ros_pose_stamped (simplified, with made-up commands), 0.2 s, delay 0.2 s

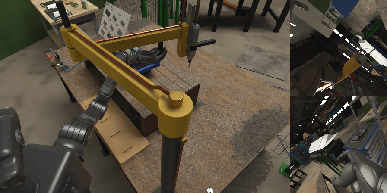R 692 -150 566, 26 92 -29, 96 -27 0, 56, tips 15 11 124, 21 82 125, 4 82 125, -12 83 122, -28 85 110. L 302 727 563, 73 63 26, -65 76 0, 0, tips 16 -42 123, 24 -53 124, 6 -49 124, -10 -43 56, -22 -42 51. Base. Camera 356 -96 1090, -14 67 -73, 99 15 -5
right_pose: {position: {x: 0.6917, y: -0.1498, z: 0.5659}, orientation: {x: -0.642, y: -0.485, z: -0.473, w: 0.358}}
right_gripper: {position: 0.0564}
right_thumb: {thumb_x: 0.0146, thumb_y: 0.0108, thumb_z: 0.1242}
right_index: {index_x: 0.0210, index_y: 0.0820, index_z: 0.1251}
right_middle: {middle_x: 0.0037, middle_y: 0.0825, middle_z: 0.1250}
right_ring: {ring_x: -0.0125, ring_y: 0.0833, ring_z: 0.1221}
right_little: {little_x: -0.0280, little_y: 0.0845, little_z: 0.1097}
left_pose: {position: {x: 0.3018, y: 0.7271, z: 0.5628}, orientation: {x: -0.212, y: 0.571, z: 0.273, w: 0.745}}
left_gripper: {position: 0.0000}
left_thumb: {thumb_x: 0.0161, thumb_y: -0.0420, thumb_z: 0.1227}
left_index: {index_x: 0.0237, index_y: -0.0529, index_z: 0.1245}
left_middle: {middle_x: 0.0063, middle_y: -0.0486, middle_z: 0.1241}
left_ring: {ring_x: -0.0100, ring_y: -0.0434, ring_z: 0.0557}
left_little: {little_x: -0.0218, little_y: -0.0416, little_z: 0.0508}
base: {forward: 0.0000, left: 0.0000, turn_left: 0.000}

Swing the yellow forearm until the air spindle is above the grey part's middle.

right_pose: {position: {x: 0.6913, y: -0.1500, z: 0.5657}, orientation: {x: -0.642, y: -0.484, z: -0.474, w: 0.359}}
right_gripper: {position: 0.0566}
right_thumb: {thumb_x: 0.0149, thumb_y: 0.0105, thumb_z: 0.1243}
right_index: {index_x: 0.0211, index_y: 0.0822, index_z: 0.1251}
right_middle: {middle_x: 0.0037, middle_y: 0.0823, middle_z: 0.1250}
right_ring: {ring_x: -0.0124, ring_y: 0.0834, ring_z: 0.1221}
right_little: {little_x: -0.0273, little_y: 0.0840, little_z: 0.1097}
left_pose: {position: {x: 0.2170, y: 0.7835, z: 0.5621}, orientation: {x: -0.283, y: 0.539, z: 0.366, w: 0.704}}
left_thumb: {thumb_x: 0.0160, thumb_y: -0.0472, thumb_z: 0.1208}
left_index: {index_x: 0.0227, index_y: -0.0492, index_z: 0.1232}
left_middle: {middle_x: 0.0058, middle_y: -0.0460, middle_z: 0.1231}
left_ring: {ring_x: -0.0101, ring_y: -0.0435, ring_z: 0.0554}
left_little: {little_x: -0.0214, little_y: -0.0416, little_z: 0.0508}
base: {forward: 0.0001, left: -0.0001, turn_left: 0.000}
